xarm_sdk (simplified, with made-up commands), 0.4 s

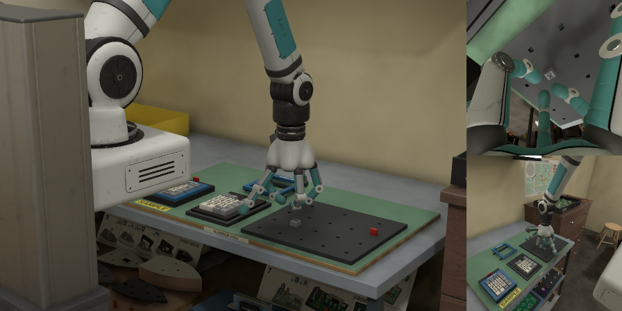R 528 -17 63, 0 -1 -100, 10 -99 1, 21, tips 0 -18 132, 112 -36 130, 10 15 132, -11 15 132, -113 -37 129. Base. Camera -658 -990 640, 69 66 -29, 69 -72 0
arm.set_servo_cartesian([527.7, -16.7, 62.6, 179.7, -0.1, 5.8])
arm.set_gripper_position(111)
arm.move_thumb(0.0, -18.4, 132.5)
arm.move_index(111.5, -36.2, 130.4)
arm.move_middle(10.5, 14.7, 132.3)
arm.move_ring(-10.9, 15.0, 132.1)
arm.move_little(-113.1, -36.7, 128.8)
base.move(0.0, 0.0, 0.0)

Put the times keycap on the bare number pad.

arm.set_servo_cartesian([531.6, -31.4, 61.9, 179.9, 0.0, 5.8])
arm.set_gripper_position(114)
arm.move_thumb(0.0, -18.5, 132.6)
arm.move_index(113.5, -36.8, 128.4)
arm.move_middle(10.7, 14.8, 132.6)
arm.move_ring(-11.0, 15.1, 132.1)
arm.move_little(-113.2, -36.8, 128.8)
base.move(0.0, -0.1, 0.0)
